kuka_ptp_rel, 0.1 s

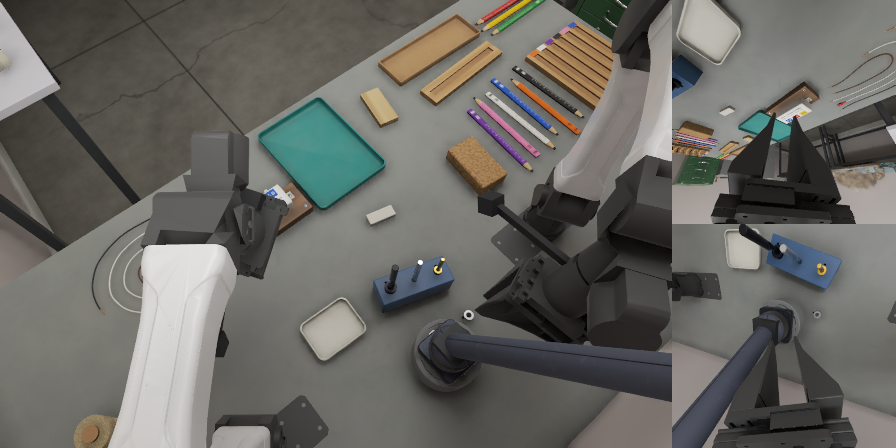R joints 122 -19 119 65 107 -74, 12 -56 950, 11 37 -92, 26 -91 -33, 26. L joints 38 -19 115 61 88 -19, 254 158 949, 28 -27 -92, 83 55 9, 22. Camera -17 199 1557, 36 -25 -90, -62 -78 -3

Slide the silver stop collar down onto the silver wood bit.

R: PTP_REL {A1 3.46, A2 1.23, A3 3.46, A4 -1.69, A5 2.04, A6 -4.11}
